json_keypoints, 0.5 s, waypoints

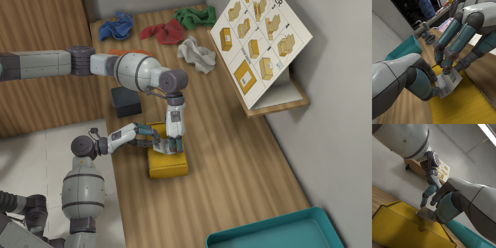R 662 15 124, 82 -8 -57, 56 -5 82, 19, tips 22 38 154, 30 77 155, 6 77 154. L 741 1 89, 0 -1 -100, 11 99 -1, 19, tips 23 -40 152, 30 -79 154, 6 -80 154. Base. Camera 571 -813 1239, 16 61 -78, 96 -26 0
{"right": {"points": [563.4, 24.1, 192.1, 650.8, 15.7, 108.1, 672.9, 13.9, 140.3], "thumb": [21.6, 37.6, 153.8], "index": [30.3, 76.9, 154.8], "middle": [5.9, 77.2, 153.9]}, "left": {"points": [740.7, 2.1, 209.5, 743.2, 20.8, 89.4, 738.8, -17.9, 89.6], "thumb": [23.4, -40.1, 152.1], "index": [30.0, -78.7, 154.0], "middle": [5.9, -80.2, 154.1]}, "base": [0.0, 0.0, 0.000]}

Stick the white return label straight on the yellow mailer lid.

{"right": {"points": [560.5, 24.4, 193.4, 649.3, 16.0, 111.5, 668.0, 14.4, 138.7], "thumb": [21.4, 43.6, 152.1], "index": [30.3, 76.8, 154.8], "middle": [6.0, 77.3, 153.9]}, "left": {"points": [741.3, 3.5, 199.4, 744.2, 25.1, 79.3, 739.2, -19.4, 79.5], "thumb": [21.3, -35.4, 153.4], "index": [29.9, -80.8, 154.7], "middle": [5.9, -80.8, 153.8]}, "base": [-0.1, 0.0, 0.000]}
